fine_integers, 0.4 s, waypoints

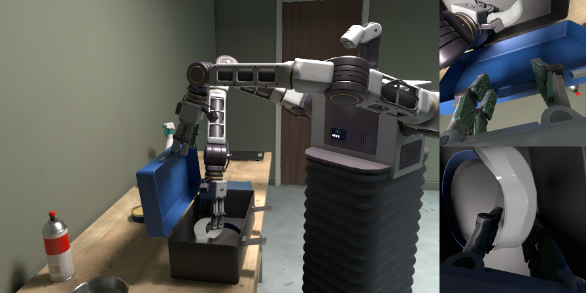R 563 -209 61, 23 14 -96, 26 -96 -8, 44. L 639 -227 344, 20 -24 -95, 73 68 -2, 69. Camera 1155 731 624, -54 -80 -26, -82 57 -3
56339,-20924,6089,-29798,-3731,-3719,4427,63908,-22671,34383,11359,26091,-2053,6945

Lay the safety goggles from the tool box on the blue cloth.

55949,-21437,8806,-29810,-3728,-3730,3495,63887,-22705,34104,11413,26096,-1850,5973
